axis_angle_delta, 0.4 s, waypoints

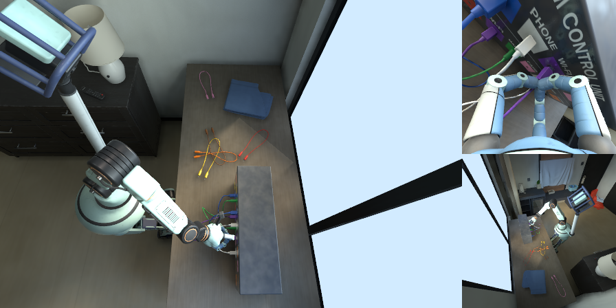R 432 -315 165, 64 -17 -75, 11 -95 30, 1, tips 0 -9 133, 5 3 130, -8 6 133. Base. Camera 369 -411 1208, 13 43 -89, 98 -20 5

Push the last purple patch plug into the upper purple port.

position: 1.0 -0.3 0.1; rotation: -0.40 -0.92 0.03 0.1; gripper: 1.3; thumb: 0.0 2.0 -1.7; index: -1.9 -1.1 -2.0; middle: 2.4 -1.5 -2.6
